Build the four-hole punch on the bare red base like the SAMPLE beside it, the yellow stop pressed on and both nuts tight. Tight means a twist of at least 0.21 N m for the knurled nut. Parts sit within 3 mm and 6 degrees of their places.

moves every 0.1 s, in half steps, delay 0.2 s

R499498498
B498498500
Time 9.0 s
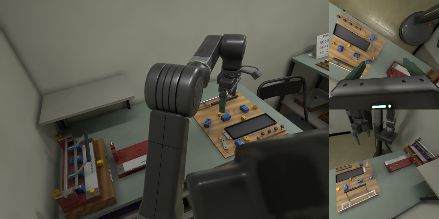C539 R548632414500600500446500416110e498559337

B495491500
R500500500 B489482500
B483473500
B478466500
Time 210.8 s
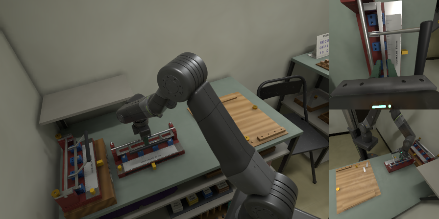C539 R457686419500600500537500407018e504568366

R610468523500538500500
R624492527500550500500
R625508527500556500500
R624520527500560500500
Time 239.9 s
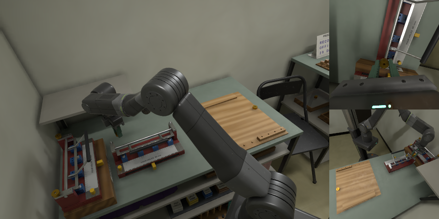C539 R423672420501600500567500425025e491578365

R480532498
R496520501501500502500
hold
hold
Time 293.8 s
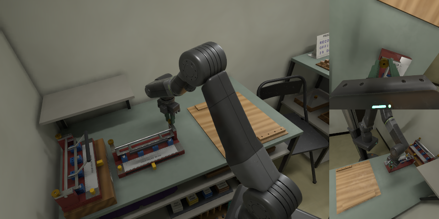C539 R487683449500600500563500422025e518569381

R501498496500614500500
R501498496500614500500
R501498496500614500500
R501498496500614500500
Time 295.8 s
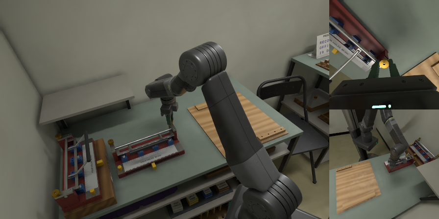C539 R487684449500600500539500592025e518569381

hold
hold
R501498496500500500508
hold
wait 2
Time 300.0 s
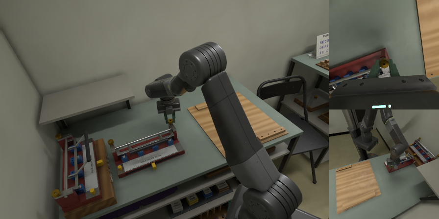C539 R487684449500600500600500510025e518569381

R501498496502592501500
R501498496502612501500
R501498496500614500500
R501498496500614500500
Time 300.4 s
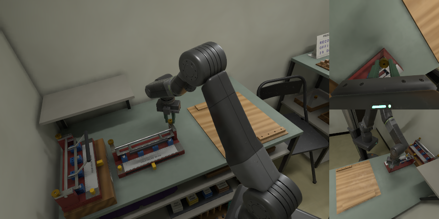C539 R487684449500600500594500465026e518569381

R501498496500614500500
R501498496500616500500
R501498496500616500500
R501498496500614500500
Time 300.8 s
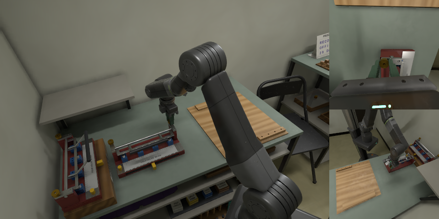C539 R487684449500600500536500407025e518569381

R501498496500614500500
R501498496500614500500
R501498496502614501500
R501498496502616501500
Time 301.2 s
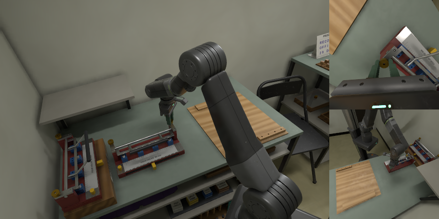C539 R487684449500600500454500411025e518569381

R501498496500616500500
R501498496500614500500
R501498496500614500500
R501498496500616500500
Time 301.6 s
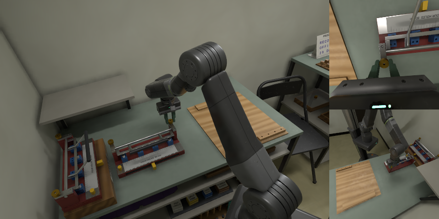C539 R487684449500600500403500476025e518569381

R501498496500616500500
R501498496500614500500
R501498496500614500500
R501500496500614500500
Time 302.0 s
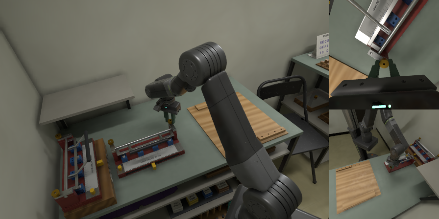C539 R487684449500600500418500557025e518569381

R501500496502614501500
R501500496502616501500
R501500496500616500500
R501498496500614500500
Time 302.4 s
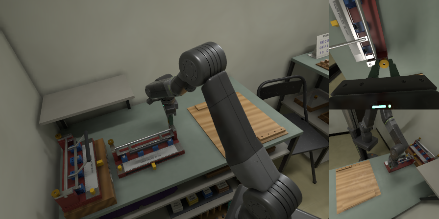C539 R487684449500600500488500599026e518569381

R501498496500604500500
R501498496500564500500
hold
hold
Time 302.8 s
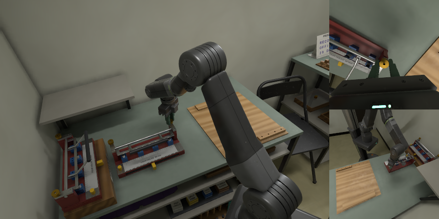C539 R487684449500600500561500579025e518569381

R501498496500500500508
hold
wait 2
R501498498
R500498500500470500500
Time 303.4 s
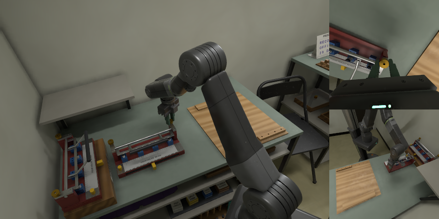C539 R487684449500600500565500576033e518569381

R501500498500424500500
R501498498500394500500
R501498498500386500500
R501498498500386500500
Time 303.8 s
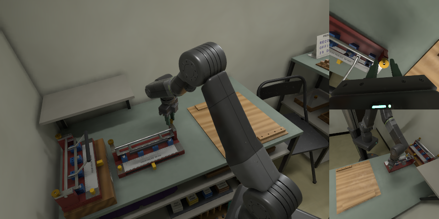C539 R487684449500600500543500590033e518569381

R501498496500386500500
R501498498500386500500
R501498498500386500500
R501498498498386499500
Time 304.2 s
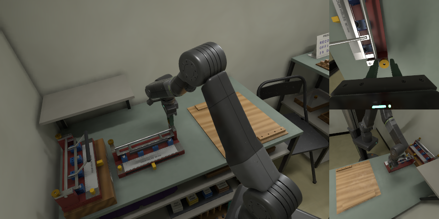C539 R487684449500600500461500592033e518569381

R501498498498386499500
R501498498500384500500
R501498496500384500500
R501498496500386500500
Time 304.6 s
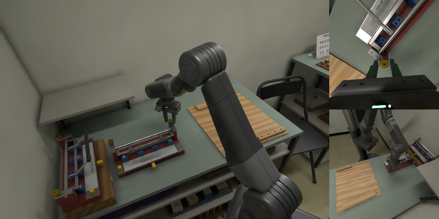C539 R487684449501600500405501532033e518569381

R501498498500386500500
R501498498500386500500
R501498498500386500500
R501498498500386500500
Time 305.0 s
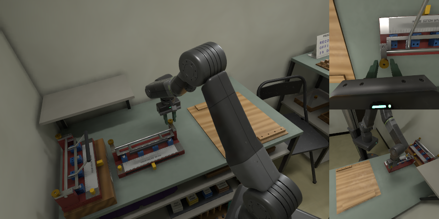C539 R487684449500600500413500450033e518569381

R501498498500386500500
R501498498500386500500
R501498498500386500500
R501498498500384500500
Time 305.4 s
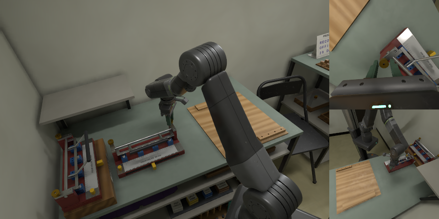C539 R487684449500600500479500402033e518569381

R501498496500384500500
R503498497500386500500
R501498498500386500500
R501498498500386500500
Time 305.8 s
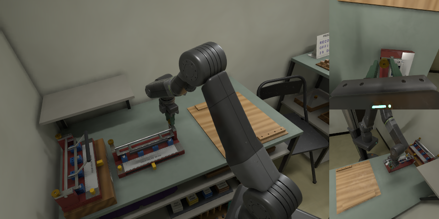C539 R487684449500600500560500420033e518569381

R501498498500386500500
R501498496500414500500
R501498498500460500489
R501498498
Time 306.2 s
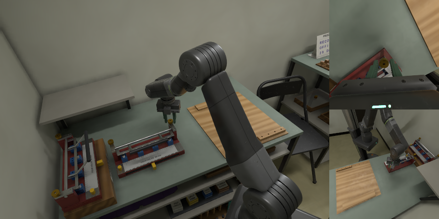C539 R487684449500600500600500491033e518569381

hold
hold
hold
R501498496500530500500
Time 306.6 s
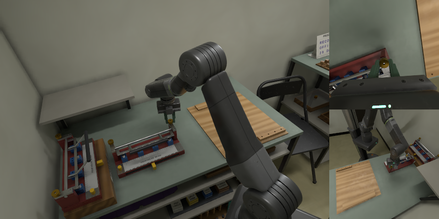C539 R487684449500600500600500509025e518569381

R501498496502574501500
R501498496502604501500
R501498496500614500500
R501498496500616500500
